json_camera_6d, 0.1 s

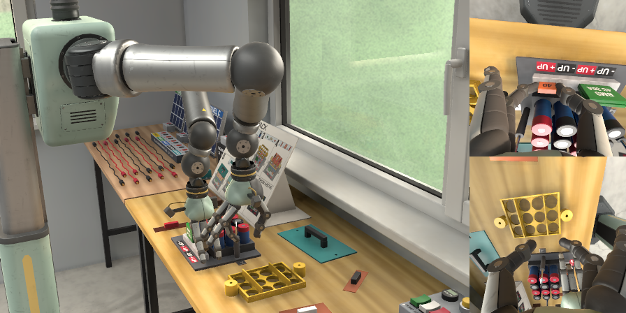R 29 190 1462, 5 95 30, -92 15 -35, 37, tips 0 -28 145, 23 102 129, 0 27 147, -23 102 129. L -93 243 1638, 4 96 29, -38 -25 89, 22, tips 0 19 144, 23 -85 143, 0 -20 145, -23 -78 145. Base. Camera 754, -4 -95 -29
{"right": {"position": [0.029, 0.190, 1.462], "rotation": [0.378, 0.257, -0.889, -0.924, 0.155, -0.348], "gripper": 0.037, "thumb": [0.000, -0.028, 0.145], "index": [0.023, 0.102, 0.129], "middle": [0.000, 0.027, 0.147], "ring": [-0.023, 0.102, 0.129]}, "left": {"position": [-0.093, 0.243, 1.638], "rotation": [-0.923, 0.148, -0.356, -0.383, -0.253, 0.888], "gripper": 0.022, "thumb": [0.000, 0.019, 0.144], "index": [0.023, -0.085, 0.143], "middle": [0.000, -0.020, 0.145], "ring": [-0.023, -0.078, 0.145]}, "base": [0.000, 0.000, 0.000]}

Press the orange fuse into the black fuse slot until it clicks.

{"right": {"position": [0.029, 0.190, 1.462], "rotation": [0.378, 0.257, -0.889, -0.925, 0.154, -0.348], "gripper": 0.037, "thumb": [0.000, -0.029, 0.145], "index": [0.023, 0.102, 0.129], "middle": [0.000, 0.026, 0.147], "ring": [-0.023, 0.102, 0.129]}, "left": {"position": [-0.094, 0.247, 1.640], "rotation": [-0.922, 0.147, -0.357, -0.384, -0.256, 0.887], "gripper": 0.007, "thumb": [0.000, -0.008, 0.130], "index": [0.023, -0.089, 0.139], "middle": [0.000, 0.022, 0.121], "ring": [-0.023, -0.078, 0.146]}, "base": [0.000, 0.000, 0.000]}
